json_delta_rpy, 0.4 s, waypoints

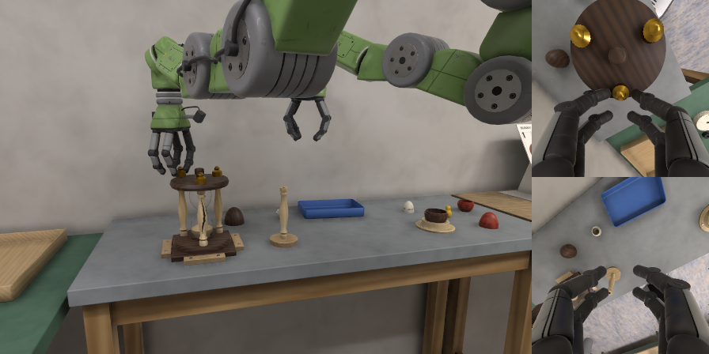R 543 -194 262, 0 0 -100, -80 -60 0, 37, tips 18 -27 147, 18 26 147, -18 26 147, -18 -26 147. L 664 128 193, 0 0 -100, -52 86 0, 28, tips 18 22 147, 18 -21 147, -18 -19 146, -18 19 146. Base. Camera -131 440 334, 79 -58 -20, -60 -80 -1

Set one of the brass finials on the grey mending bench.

{"right": {"position": {"x": -0.6, "y": 0.3, "z": -0.7}, "thumb": {"thumb_x": 0.0, "thumb_y": -0.2, "thumb_z": 0.0}, "index": {"index_x": 0.0, "index_y": 0.3, "index_z": 0.1}, "middle": {"middle_x": 0.0, "middle_y": 0.3, "middle_z": 0.1}, "ring": {"ring_x": 0.0, "ring_y": -0.3, "ring_z": 0.1}}, "left": {"position": {"x": 0.9, "y": -15.6, "z": -4.0}, "rotation": {"roll": -0.2, "pitch": -0.1, "yaw": -51.4}, "grip": 0.15, "thumb": {"thumb_x": 0.0, "thumb_y": -5.0, "thumb_z": 0.0}, "index": {"index_x": 0.0, "index_y": 4.5, "index_z": 0.0}, "middle": {"middle_x": 0.0, "middle_y": 2.0, "middle_z": 1.0}, "ring": {"ring_x": 0.0, "ring_y": -2.1, "ring_z": 0.9}}, "base": {"forward": 0.1, "left": 0.2, "turn_left": 0.0}}
